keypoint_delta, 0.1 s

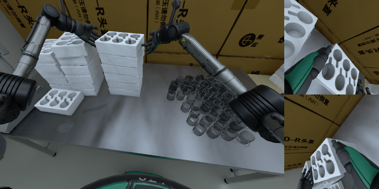R -21 201 573, -94 8 34, 31 65 70, 18, tips 55 104 74, 27 144 97, 4 130 121, -18 145 98, -40 123 85. L -204 208 625, 95 29 11, 27 -57 -77, 22, tips 56 -104 74, 26 -140 101, 4 -141 113, -17 -136 106, -39 -122 85. Camera 626, 0 74 68, 100 0 0

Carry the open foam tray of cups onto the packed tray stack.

R505493499498497496502505505t501500500i500502498m500517487r500500500l500500500 L498494501500499498500499499i501497496m501502502r499491492l500500500
